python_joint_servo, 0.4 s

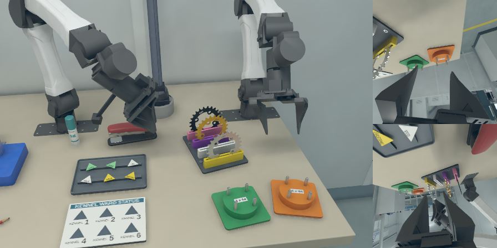R joints 43 -11 122 32 59 -34, 259 -26 923, 3 73 -69, -100 5 1, 37. L joints 2 -31 134 38 86 -29, 320 302 920, 62 -9 -78, 44 86 26, 75. Camera 961 -15 1408, -82 9 -57, 12 99 -1
right.servo_j([0.745, -0.185, 2.129, 0.554, 1.031, -0.592])
right.gripper.move(0.037)
left.servo_j([0.029, -0.543, 2.337, 0.670, 1.502, -0.505])
left.gripper.move(0.075)

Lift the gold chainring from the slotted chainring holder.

right.servo_j([0.865, -0.012, 2.034, 0.507, 0.936, -0.740])
